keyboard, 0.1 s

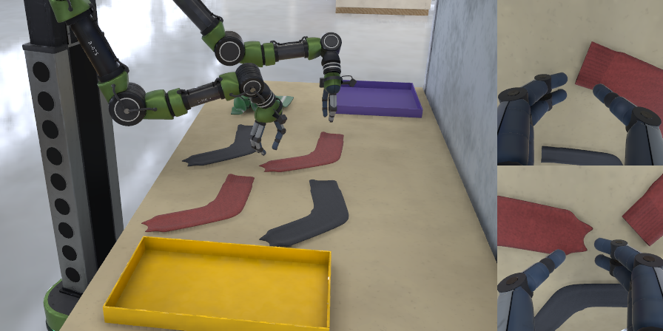R 59 697 1596, 0 100 0, -80 0 -60, 35, tips 0 -27 146, 12 26 146, -12 26 146. L 283 697 1874, 0 100 0, 6 0 -100, 32, tips 0 25 145, 12 -24 147, -12 -24 147. Base. Camera 1571, 0 43 90, 100 0 0

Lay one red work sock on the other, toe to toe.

-
